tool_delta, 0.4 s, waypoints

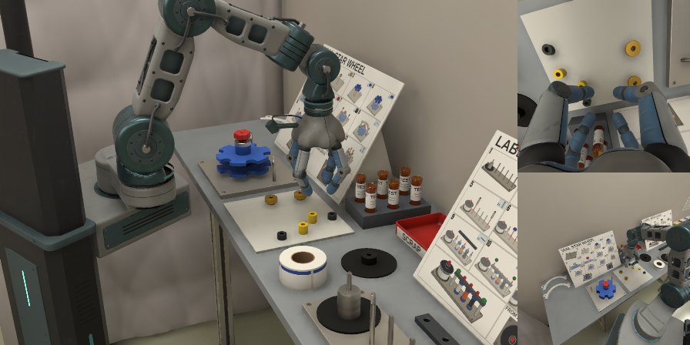R 105 612 1341, -1 100 1, 63 0 78, 52, tips 0 -35 157, 35 0 158, 0 35 158, -34 0 157. Base. Camera 687, -1 40 92, 100 4 0

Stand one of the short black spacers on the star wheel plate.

R455490520500499487499t500500500i500500500m500499500r501500500 B500500500
